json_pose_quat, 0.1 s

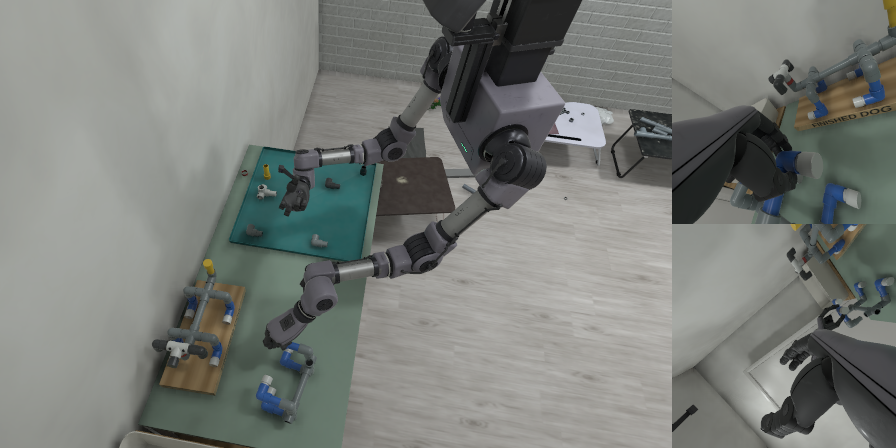R 564 -5 404, -1 44 90, 51 77 -38, 73, tips 15 3 124, 24 90 125, 5 91 125, -11 40 66, -27 38 60. L 669 348 189, 10 10 -99, -98 -19 -11, 27, tips 14 -26 123, 22 -67 126, 5 -69 127, -12 -43 56, -28 -40 51. Base. Camera 657 827 1428, -16 -55 -82, -97 23 3
{"right": {"position": [0.564, -0.005, 0.404], "rotation": [0.939, -0.219, -0.066, -0.258], "gripper": 0.073, "thumb": [0.015, 0.003, 0.124], "index": [0.024, 0.090, 0.125], "middle": [0.005, 0.091, 0.125], "ring": [-0.011, 0.040, 0.066], "little": [-0.027, 0.038, 0.060]}, "left": {"position": [0.669, 0.348, 0.189], "rotation": [0.068, -0.770, 0.634, -0.007], "gripper": 0.027, "thumb": [0.014, -0.026, 0.123], "index": [0.022, -0.067, 0.126], "middle": [0.005, -0.069, 0.127], "ring": [-0.012, -0.043, 0.056], "little": [-0.028, -0.040, 0.051]}, "base": [0.000, 0.000, 0.000]}

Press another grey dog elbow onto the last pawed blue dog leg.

{"right": {"index": [0.025, 0.090, 0.125], "ring": [-0.012, 0.040, 0.066], "little": [-0.027, 0.038, 0.059]}, "left": {"position": [0.668, 0.349, 0.175], "rotation": [0.072, -0.773, 0.630, 0.001], "gripper": 0.012, "thumb": [0.016, -0.043, 0.118], "index": [0.022, -0.060, 0.124], "middle": [0.005, -0.059, 0.124]}}
